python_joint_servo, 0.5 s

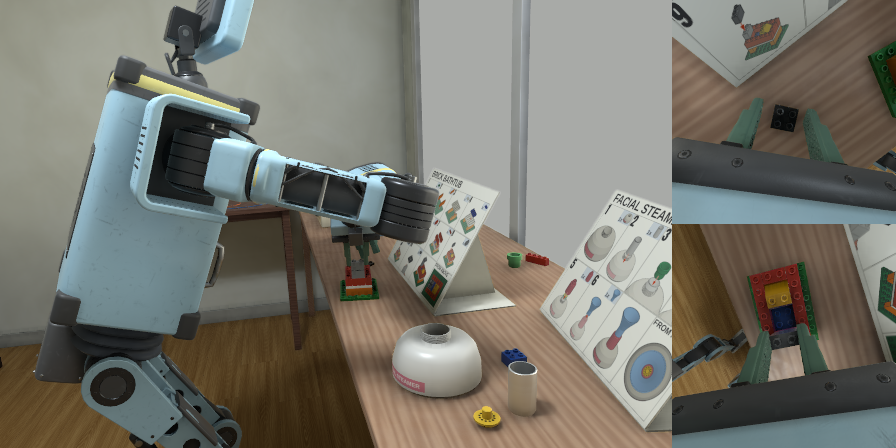R joints 93 32 -87 116 -116 70 22, 434 -30 97, 17 33 -93, 89 -45 1, 30. L joints 85 37 -75 83 -101 65 -26, 575 167 41, 14 -35 -93, -92 -39 0, 47. Torso joints 441. Base. Camera -101 -1084 478, 41 88 -24, 90 -43 -7
right.servo_j([1.627, 0.551, -1.524, 2.019, -2.032, 1.222, 0.377])
right.gripper.move(0.030)
left.servo_j([1.486, 0.653, -1.314, 1.451, -1.768, 1.129, -0.455])
left.gripper.move(0.047)
torso.move(0.441)
base.move(0.000, 0.000, 0.000)

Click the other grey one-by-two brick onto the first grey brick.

right.servo_j([1.612, 0.548, -1.532, 2.005, -2.048, 1.210, 0.370])
right.gripper.move(0.000)
left.servo_j([1.487, 0.652, -1.313, 1.447, -1.767, 1.129, -0.457])
